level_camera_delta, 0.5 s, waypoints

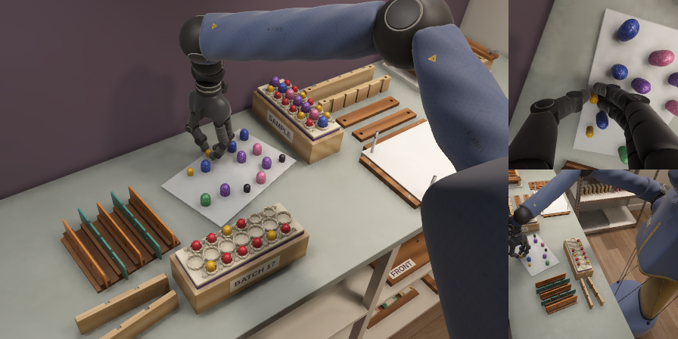R -79 832 944, 0 100 0, 88 0 -48, 7, tips 0 -16 177, 15 9 178, -15 18 178. Camera 866, 3 69 72, 100 -4 0

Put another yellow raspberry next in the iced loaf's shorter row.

R501471498500500500495t500503499i500501500m500496499
